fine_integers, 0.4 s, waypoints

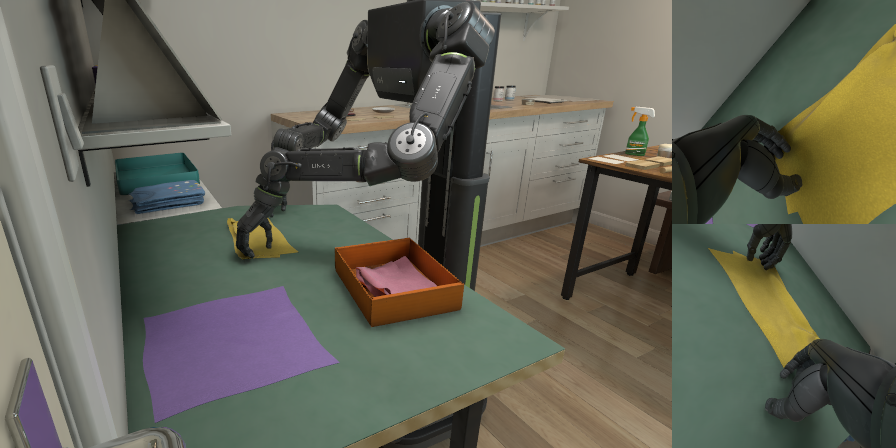R 427 -120 17, -16 -6 -99, 93 34 -17, 19, tips 13 18 105, 13 61 105, 5 36 63, -9 34 56, -18 32 50. L 542 110 17, -20 2 -98, -98 8 20, 31, tips 12 -17 104, 18 -61 105, 3 -61 105, -10 -61 103, -23 -63 92. Base. Camera 749 1016 435, -38 -85 -37, -91 41 -1
42722,-11964,1702,-17386,-24882,2118,1863,1296,1758,10467,1263,6134,10532,519,3628,6267,-850,3412,5572,-1832,3240,4975,54212,11049,1738,20298,-22028,-2305,3108,1239,-1743,10422,1787,-6107,10540,326,-6115,10526,-1030,-6124,10251,-2315,-6337,9177,0,0,0

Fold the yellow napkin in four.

44156,-11359,2912,-17379,-24880,2131,1901,1287,1789,10463,1255,6124,10533,515,3636,6302,-857,3384,5527,-1800,3239,5004,54218,11082,1660,20289,-22013,-2333,3147,1224,-1701,10438,1754,-6244,10562,322,-6193,10547,-1027,-6130,10248,-2319,-6352,9177,-1,-6,0
